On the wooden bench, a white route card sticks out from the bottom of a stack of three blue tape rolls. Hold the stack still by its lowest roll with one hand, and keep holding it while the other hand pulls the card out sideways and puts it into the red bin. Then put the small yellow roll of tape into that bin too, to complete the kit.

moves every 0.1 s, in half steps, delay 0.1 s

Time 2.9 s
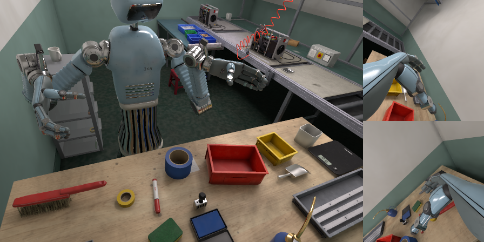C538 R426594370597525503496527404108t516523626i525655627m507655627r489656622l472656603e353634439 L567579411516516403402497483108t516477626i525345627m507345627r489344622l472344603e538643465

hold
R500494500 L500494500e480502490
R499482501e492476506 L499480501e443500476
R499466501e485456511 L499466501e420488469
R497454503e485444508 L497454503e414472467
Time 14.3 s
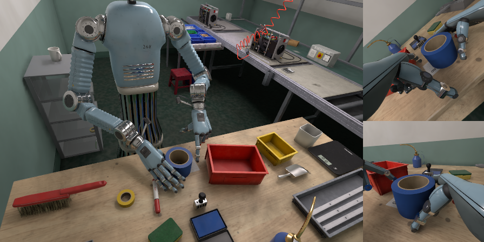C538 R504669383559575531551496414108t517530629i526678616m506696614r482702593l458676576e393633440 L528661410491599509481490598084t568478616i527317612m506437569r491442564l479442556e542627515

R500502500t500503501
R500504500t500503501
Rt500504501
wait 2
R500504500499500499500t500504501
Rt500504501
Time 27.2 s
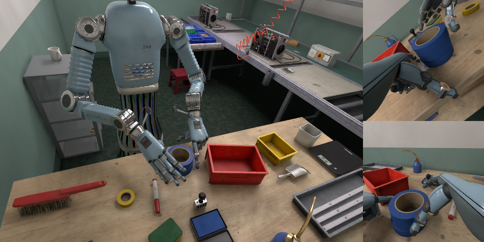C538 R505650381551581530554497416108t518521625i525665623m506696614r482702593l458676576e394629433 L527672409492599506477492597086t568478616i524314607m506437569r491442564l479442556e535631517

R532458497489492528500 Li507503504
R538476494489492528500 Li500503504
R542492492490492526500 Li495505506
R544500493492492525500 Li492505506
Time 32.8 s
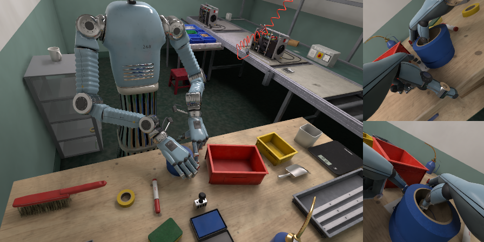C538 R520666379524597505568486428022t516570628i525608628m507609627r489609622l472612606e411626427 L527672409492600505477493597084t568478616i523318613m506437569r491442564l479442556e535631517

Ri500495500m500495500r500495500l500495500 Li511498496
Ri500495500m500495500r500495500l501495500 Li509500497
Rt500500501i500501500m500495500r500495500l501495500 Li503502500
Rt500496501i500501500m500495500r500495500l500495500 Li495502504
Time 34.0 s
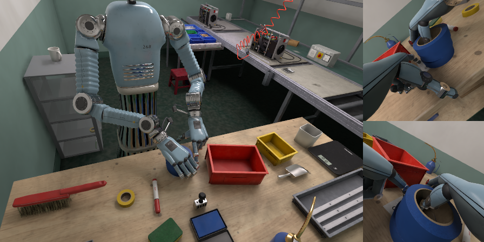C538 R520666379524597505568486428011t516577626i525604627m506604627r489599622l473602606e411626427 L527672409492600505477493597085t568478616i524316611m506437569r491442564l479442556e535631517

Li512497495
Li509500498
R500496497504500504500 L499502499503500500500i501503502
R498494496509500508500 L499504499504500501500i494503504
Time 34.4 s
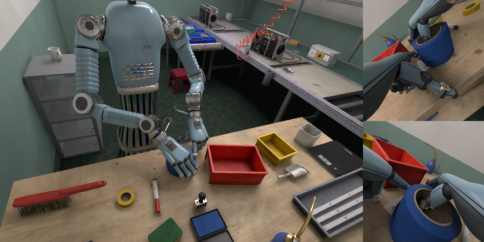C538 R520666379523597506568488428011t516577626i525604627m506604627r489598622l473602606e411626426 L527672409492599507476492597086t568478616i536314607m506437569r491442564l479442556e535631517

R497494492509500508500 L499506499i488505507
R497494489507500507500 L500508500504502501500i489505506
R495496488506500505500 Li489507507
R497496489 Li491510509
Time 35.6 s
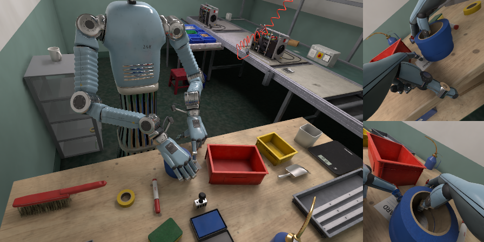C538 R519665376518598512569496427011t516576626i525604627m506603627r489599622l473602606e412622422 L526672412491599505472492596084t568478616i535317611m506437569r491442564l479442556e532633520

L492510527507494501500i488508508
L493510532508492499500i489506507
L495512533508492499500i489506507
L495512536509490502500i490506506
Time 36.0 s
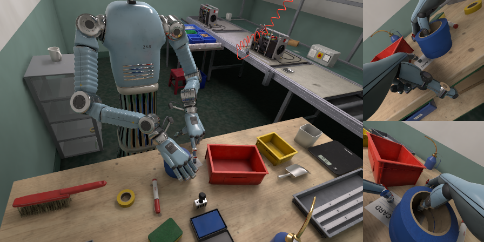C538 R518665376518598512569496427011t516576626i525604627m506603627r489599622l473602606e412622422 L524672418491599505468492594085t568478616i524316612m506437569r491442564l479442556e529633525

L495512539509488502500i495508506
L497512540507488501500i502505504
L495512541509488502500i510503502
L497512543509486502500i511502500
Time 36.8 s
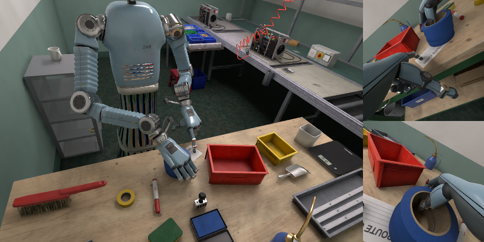C538 R519665376518598512569496427011t516576626i525604627m506603627r489599622l473602606e412622422 L522672434489599504451491587085t568478616i536316609m506437569r491442564l479442556e517633540

R499502501496500496500 L498506538506488500500i488509509
R497504503490500491500 L498508536507490501500i489509508
R497504503490500491500 L498510530507490501500i489508507
R500502503493500493500 L499512526506492502500i491508506
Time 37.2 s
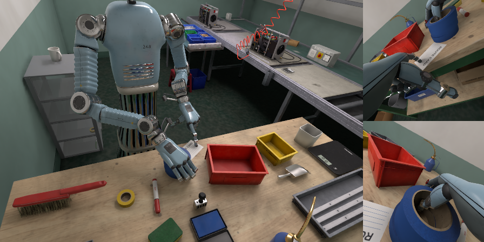C538 R518666376523597506568489428011t516577626i525604627m506604627r489598622l473602606e410625425 L522672440490599503444492583084t568478616i523318613m506437569r491442564l479442556e512632546

R501502501 Li496506505
L502512510i504505504
Li510504503
Li510503502
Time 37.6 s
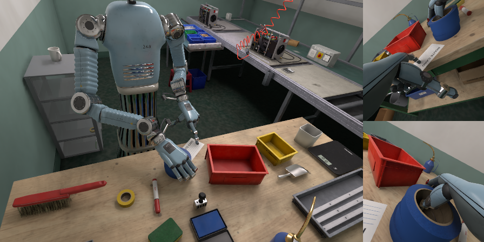C538 R519666376524597505568487428011t516577626i525604627m506604627r489599622l473602606e410625426 L522672442490599502443493582084t568478616i524318612m506437569r491442564l479442556e511631548

L496510504507498504500i510503502
L493510507i509503502
L492510512i506503503
L491508516i500504505
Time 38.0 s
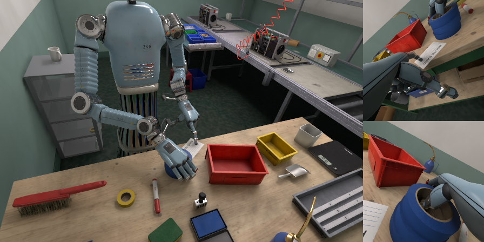C538 R519666376524597505568487428011t516577626i525604627m506604627r489598622l473602606e410625426 L522672443490599503442492581085t568478616i534315610m506437569r491442564l479442556e509631549

L491506516i492506507
L495506512i488509509
Li488512509
Li489510507
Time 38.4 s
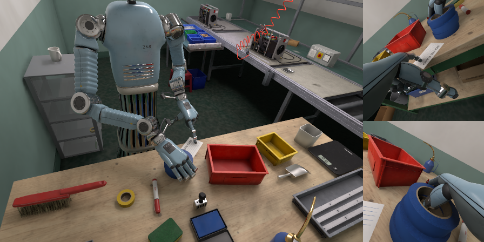C538 R518666376524597505568487428011t516577626i525604627m506604627r489598622l473602606e410625426 L520672445489599502443492582084t568478616i525317613m506437569r491442564l479442556e509630551

Li492507505
Li498505503
Rt501508498i499494499 L503508503506500502500t500501500i502499499e512500492
Rt501507498m500497499 L510498495501500499500i503499499e512500495
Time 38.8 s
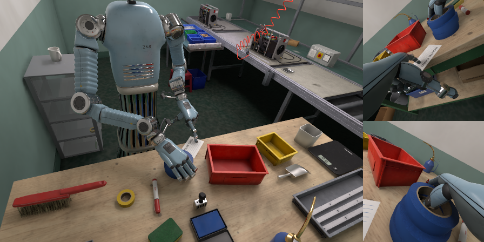C538 R518666376524597505568487428011t516576627i525604627m506604627r489598622l473602606e410625426 L521672445490599502443492582084t568478616i521318612m506437569r491442564l479442556e510630551

Rt501506498i499495499r500499500 L516484485493498493500i503498498e507502495
Rt501506498 L521468476485498490500e501502499
Rt501505498i500496499 L524460473481500486500i502499500
Rt501505499m500498499 L524462473479502484500i502500501
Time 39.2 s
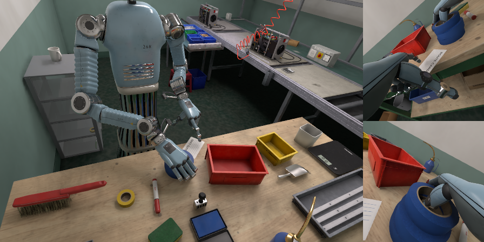C538 R519666376524597505568487428012t516576627i525604627m506604627r489598622l473602606e410625426 L526666440498600492442505582086t568479616i524316611m506437569r491442564l479442556e510630550

L520470478484500488500i502501501
Ri499496499 L511484491491500495500i502501501
Rt500505498
L499500501i501500500
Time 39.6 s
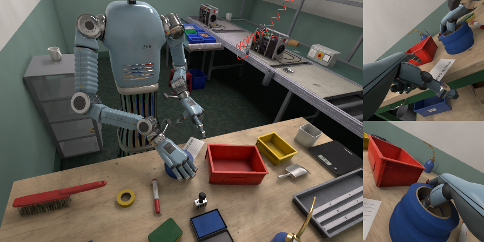C538 R519666376524597505568487428012t517576627i525605627m506604627r489598622l473602606e410625426 L529662437503599484443515581085t568479616i526317612m506437569r491442564l479442556e510630551

hold
L500500500497502500500t475497509i499537515m499489531r500495508l501497506
L502498504491506498500t458491512i499540515m501451558
L505496510486510498500t455486508l501498505
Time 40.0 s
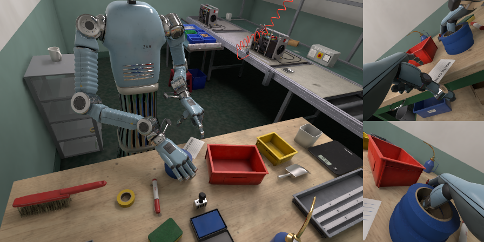C538 R519666376524597505568487428012t516576627i525605627m506604627r489598622l473602606e410625426 L529662437503598482445517582073t543476625i526348626m505425605r491438570l479440561e510629552

L506496511480514498500t473488502i500515502r499499502
L508496512477518499500t489490500i500513501
L508496515476520497500t497492500i500513500
L508494515474520496500t499492499i500512500
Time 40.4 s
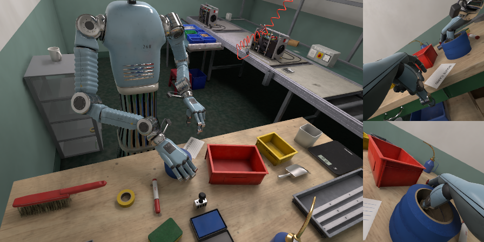C538 R519666376524597505568487428012t516576627i525605627m506604627r489598622l473602606e410625426 L530660439502594466456532584068t516463629i526368627m507389627r490437572l479440563e512621562

L508496515471520496500t500493499i500512500
L508496515471520496500t500490500i500512500
L508496515473522497500t500488500i500512500
L508496512473522497500t500488500i500505500
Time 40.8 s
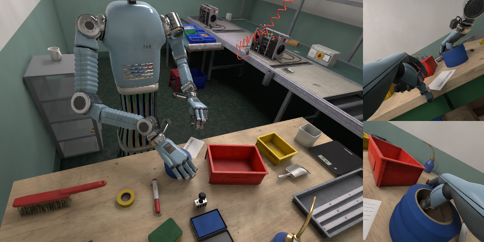C538 R518666376524597505568487428012t516576627i525605627m506604627r489598622l473602606e410625426 L532659441497585447471550582048t516450628i526383627m507389627r490437572l479440563e508619566

L508496512473520497500t500488499i500505500
L508496512473520497500t500488499
L509496514473522497500t500499500i500502500m500501500
L509496511474522496500t500494500i499506499m499504499r500500497l501500497
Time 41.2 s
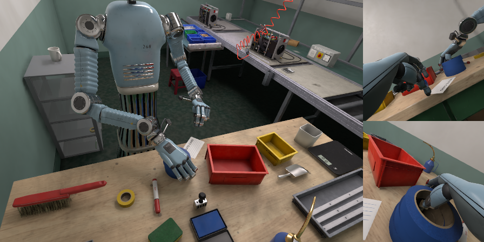C538 R518666376524597505568487428012t516576627i525605627m506604627r489598622l473602606e410625426 L534658444489572432485567573033t516438627i526388627m507389627r490437572l479440563e507622563

L508500509474522496500t500499500i500501500m499500500r500499500l501500500
L507504507473522497500t500492499i500503500m500503500r500500498l501500498
L506514502473522497500t500500499i501497501m500497501r500500501l501500501
L503524497474522496500t500499499i500498500r500500501
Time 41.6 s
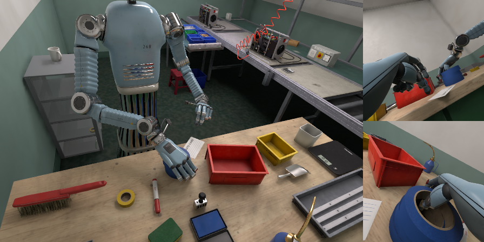C538 R519666376524597505568487428012t516576627i525605627m506604627r489598622l473602606e410625426 L535658445479557421498581559026t516433627i526391627m507391627r491437570l479440561e513627554

L497534492476520497500
L495538488476520497500i500499500
L495538485477520496500
L495536485481518497500t500501500
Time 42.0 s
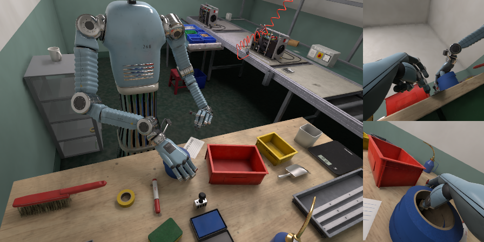C538 R519666376524597505568487428012t516576627i525605627m506604627r489598622l473602606e410625426 L534665443468542415508591541028t516433626i526388627m506388627r491437571l480440563e520634536

L495532488483516498500
L497528489486514498500
L497524489490512496500
L497516492494508498500
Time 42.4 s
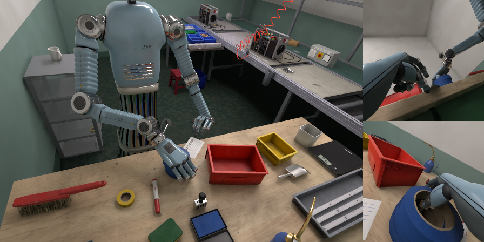C538 R519666376524597505568487428012t516576627i525605627m506604627r489598622l473602606e410625426 L533671441460532414513595529028t516433626i526388627m506388627r491437571l480440563e527636515

hold
L499502499500502500500
hold
L499500499
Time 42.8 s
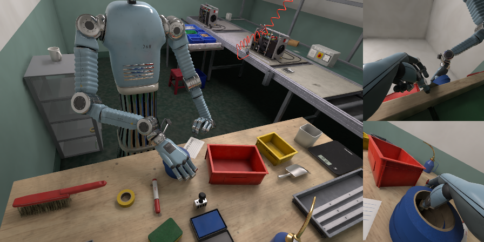C538 R519666376524597505568487428012t516576627i525605627m506604627r489598622l473602606e410625426 L533672440459530414513595527029t516433626i526388627m506388627r491437571l480440563e528635510

hold
hold
L495500490501502499500
L492500479501504499500
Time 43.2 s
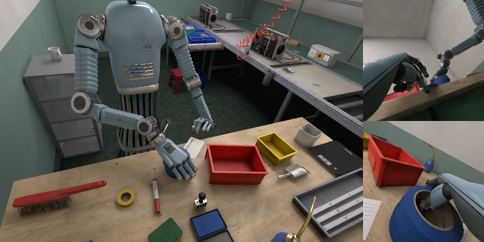C538 R519666376524597505568487428012t516576627i525605627m506604627r489598622l473602606e410625426 L533672439458531414514595528029t516433626i526388627m506388627r491437571l480440563e528635510

L489498477500504500500
L489500479
L490500481
L491500484
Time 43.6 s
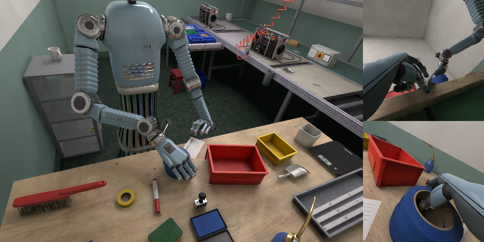C538 R519666376524597505568487428012t516576627i525605627m506604627r489598622l473602606e410625426 L530672435457531415514595528029t516433626i526388627m506388627r491437571l480440563e527635506

L492500488
L495500490
hold
L499498499
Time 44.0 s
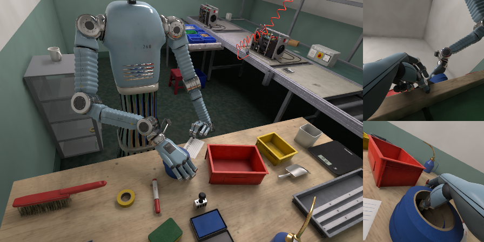C538 R519666376524597505568487428012t516576627i525605627m506604627r489598622l473602606e410625426 L529672432457531415514595528029t516433626i526388627m506388627r491437571l480440563e527636505

hold
hold
Lt500498502i500505500m500505500
Lt500495500
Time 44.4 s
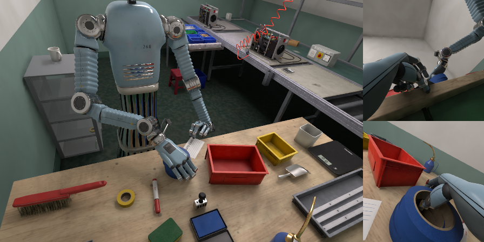C538 R519666376524597505568487428012t516576627i525605627m506604627r489598622l473602606e410625426 L529672432457531415514595528027t516432627i526389628m506389627r491437571l480440563e527636506

Lt500494500i500505500m500505500
Li500505500m500505500
L500500500i500505500m500505500
Li500505500m500505500
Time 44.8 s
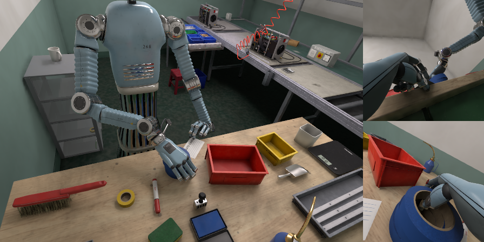C538 R519666376524597505568487428012t516576627i525605627m506604627r489598622l473602606e410625426 L529672432457531415514595528013t516426627i526397628m506396627r491437571l480440563e527636506

Lt500499500i500505500m500505500
Lt500494499i500505500m500505500
Li500505500m500505500
Lt500500499i500505500m500505500
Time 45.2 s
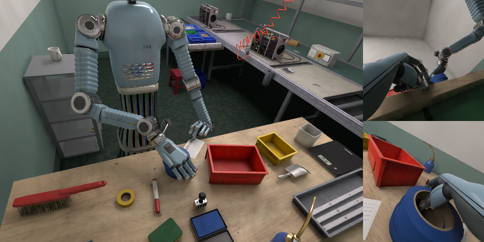C538 R519666376524597505568487428012t516576627i525605627m506604627r489598622l473602606e410625426 L529672432457531415514595528002t516421626i526403628m506403627r491437571l480440563e527636506

Lt500501500i500504500
Lt500495499i499502499m500501499
Lt501484495i498505498m500505497r500500497l500500497
Lt502477490i497510496m499510495r500501496l501500496
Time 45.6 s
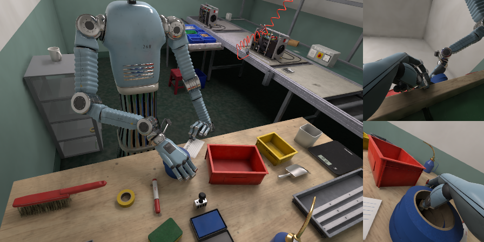C538 R519666376524597505568487428012t516576627i525605627m506604627r489598622l473602606e410625426 L529672432457531415514595528000t516419626i525405627m507404627r491437571l479440562e527636506

Lt502478489i497512495m499513494r500500496
L500500500i497513495m499514494r500500496l501500496
L500490500503498500500i497514495r499500496
L499476501506494500500r499500496l501500497
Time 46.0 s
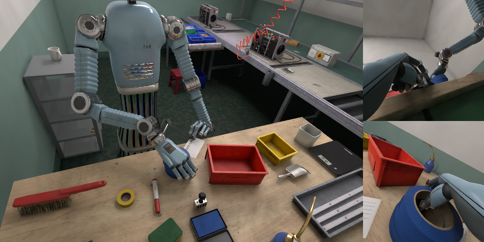C538 R519666376524597505568487428012t516576627i525605627m506604627r489598622l473602606e410625426 L529670432457530415513595527000t515417625i525405627m506404626r491438565l479439557e526636508

L499460504507490501500t503481491m500514495r499500496l500500497
L498446506507488501500
L498432506509484502500r500500497l500500497e458496602
L498418506507482504500
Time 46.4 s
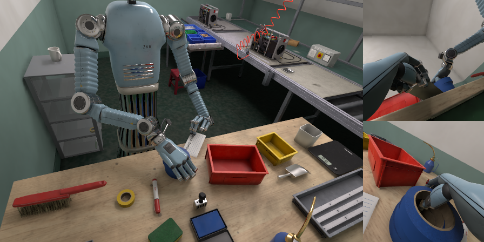C538 R519666376524597505568487428012t516576627i525605627m506604627r489598622l473602606e410625426 L529659433464535413510594534000t515416625i525406627m508405626r491438561l479439553e520636529

L496404507507480504500r500499498l500499498
L498396506509476505500
L501396501510474506500
L505400494510472506500r499498499l501499499
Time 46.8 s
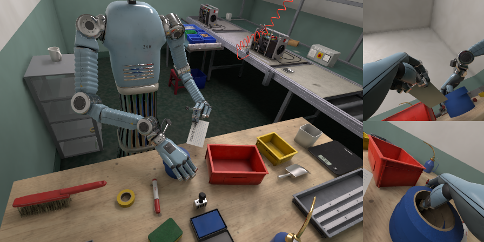C538 R519666376524597505568487428012t516576627i525605627m506604627r489598622l473602606e410625426 L530639433477541412501591542000t515416625i525406627m508405626r491438559l478438552e511631548

L513416482512468508500
L521436473513466506500
L528456466513468506500t504481491r500498499
L530470460512468508500
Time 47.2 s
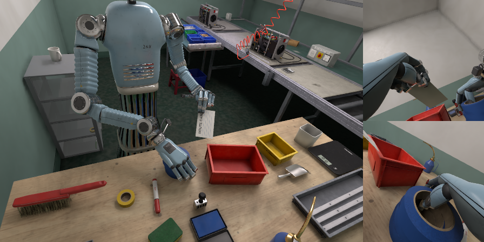C538 R518666376524597505568487428012t516576627i525605627m506604627r489598622l473602606e410625426 L535625427495550414486585550000t516416625i525406627m508405626r490436558l478437551e506629553

L533478454513466506500
L534482453513466506500
L534484453513468506500
L534484453516468506500
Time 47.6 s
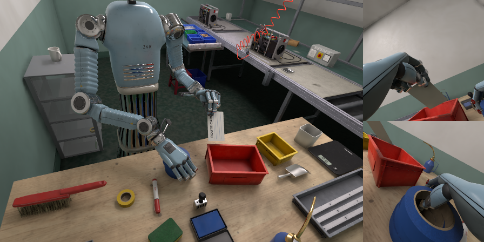C538 R518666376524597505568487428012t516576627i525605627m506604627r489598622l473602606e410625426 L543621417513559420469579553000t516416625i525406627m508405627r491435558l478437551e504634544

L534484453515468508500
L535484451513468506500e501526418
L534484450516468506500e516522413
L534484450516468506500e529514408
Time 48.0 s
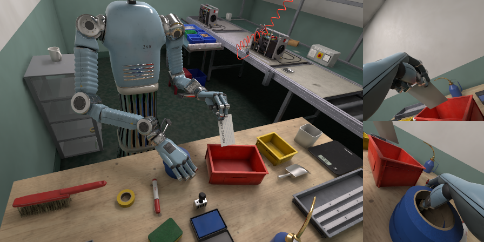C538 R518666376524597505568487428012t516576627i525605627m506604627r489598622l473602606e410625426 L551619407527569432452570553000t516416625i525406627m508405627r491435558l478437551e506640527

L537484450516468506500e537506404
L537484450516468506500e542498398
L535484451514468505500e545492395
L535482451513468506500e535486392
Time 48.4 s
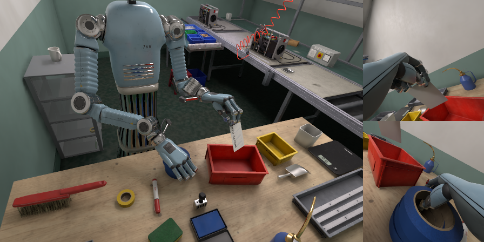C538 R519666376524597505568487428012t516576627i525605627m506604627r489598622l473602606e410625426 L560616396538577449437562547000t516416625i525406627m508405627r491435558l478437551e515640506

L537482450515468508500e533476390
L535484448516468506500e528466391
L537484450516468506500e531458393
L537486450516470506500e524452398
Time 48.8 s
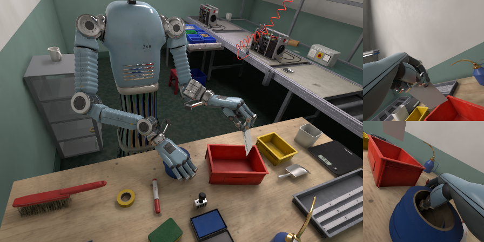C538 R519666376524597505568487428012t516576627i525605627m506604627r489598622l473602606e410625426 L569613386543584468424553536000t516416625i525406627m508405627r491435558l478437551e522632481

L537490450516470506500e515446401
L534500453513470506500e516440413
L528530463510476504500e508458443
L518560476507486504500e496482472
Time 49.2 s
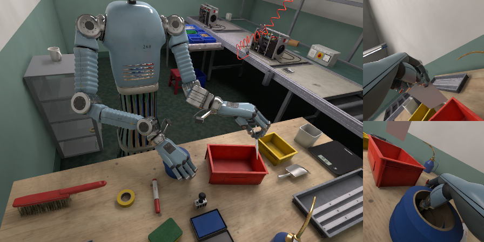C538 R518666376524597505568487428012t516576627i525605627m506604627r489598622l473602606e410625426 L576615377545588486415547524000t516416625i525406627m508405627r491435558l478437551e525621463

L509576490503494503500
L503572497
L499566501e502510515
L499558501e513504512
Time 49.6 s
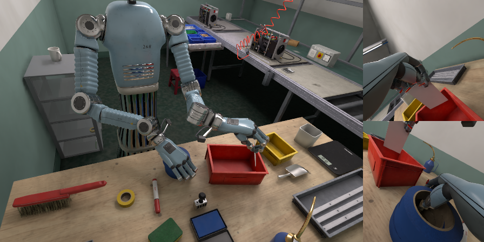C538 R518666376524597505568487428012t516576627i525605627m506604627r489598622l473602606e410625426 L577631375545589489414546522000t516416625i525406627m508405627r491435558l478437551e523622464

L501548501e509504508
L500540500t504482491i498512495m498514494r499500500
L499530501
L499522501
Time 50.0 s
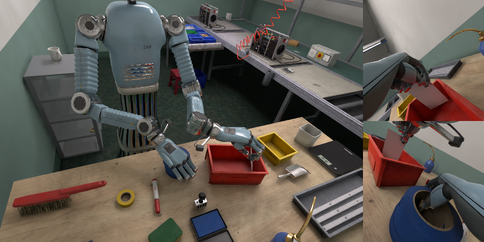C538 R519666376524597505568487428012t516576627i525605627m506604627r489598622l473602606e410625426 L578640375545589489414546522000t517416625i526407627m509405627r490435558l478437551e524623465

L499512501
hold
hold
hold
Lt502491496i498505498m497508497
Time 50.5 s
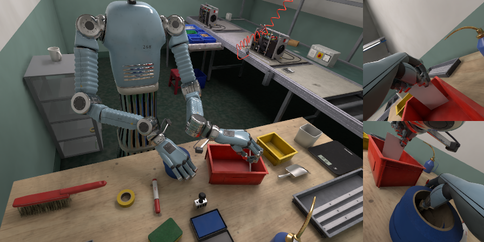C538 R519666376524597505568487428012t516576627i525605627m506604627r489598622l473602606e410625426 L578642375544589489414546522000t517416625i526407627m509405627r490435558l478437551e524624466

Lt500499500i500501500m500501500l500500501
Lt500502500i500498500m501498500l500500501
Lt500504500i500496500m501496500l501500500
Lt500508501i501489500m501487499r500500502l501500502
